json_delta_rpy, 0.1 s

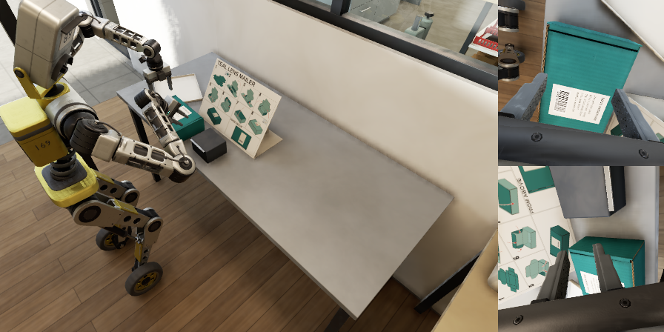R 417 -130 954, 62 -2 -79, -79 2 -62, 30. L 467 114 949, 0 -1 -100, 100 -2 0, 80. Base. Camera -65 -1068 1791, 45 49 -74, 74 -67 0

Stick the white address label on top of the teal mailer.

{"left": {"position": {"x": -1.8, "y": 11.0, "z": 5.8}}}
